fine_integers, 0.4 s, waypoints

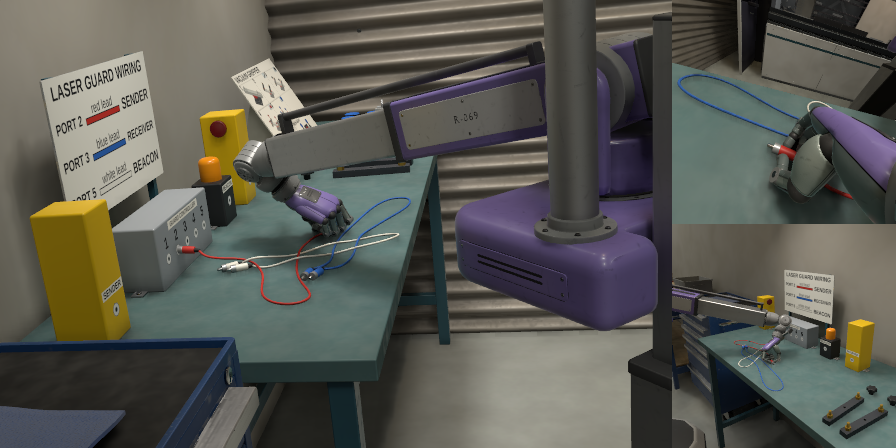R 776 15 -4, 23 -32 -92, -81 -58 0, 0, tips 18 35 103, 19 59 104, 6 36 84, -8 31 77, -18 32 68. Base. Camera -683 840 527, 83 -47 -29, -52 -85 -11
77595,1505,-435,25875,-13335,5320,0,1809,3471,10333,1883,5852,10371,646,3556,8445,-837,3099,7652,-1757,3177,6831,0,0,0

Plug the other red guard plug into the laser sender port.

77620,1469,795,25869,-13326,5311,38,1834,4126,9995,2023,5108,9923,651,3295,7817,-832,2976,7132,-1586,3042,6168,-11,9,-1
